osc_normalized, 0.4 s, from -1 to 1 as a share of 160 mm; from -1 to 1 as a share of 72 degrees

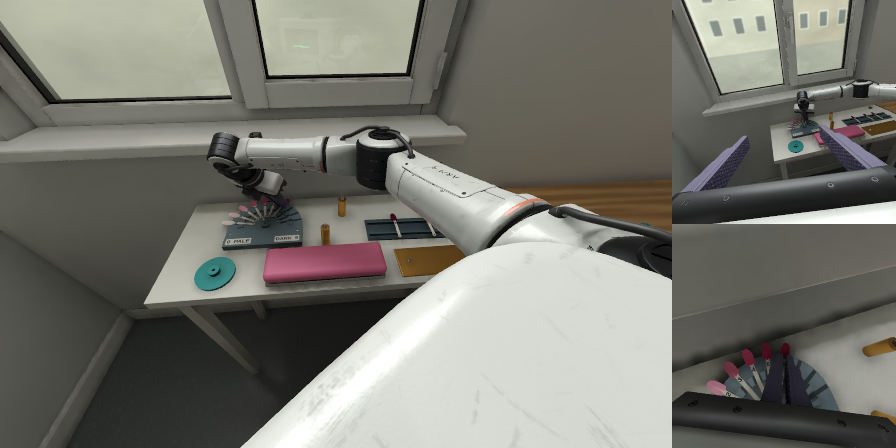R 648 -261 32, 24 -43 -87, -88 -48 -1, 6. L 327 237 367, 70 -64 -32, -67 -74 2, 128. Base. Head -40 45. Camera 133 -52 469, 55 -45 -71, -64 -77 0

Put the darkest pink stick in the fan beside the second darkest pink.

[0.000, 0.000, 0.000, 0.000, 0.000, 0.000, 0.69, 0.000, 0.000, 0.000, 0.000, 0.000, 0.000, -1.00, 0.000, 0.000, 0.000, 0.000, 0.000]
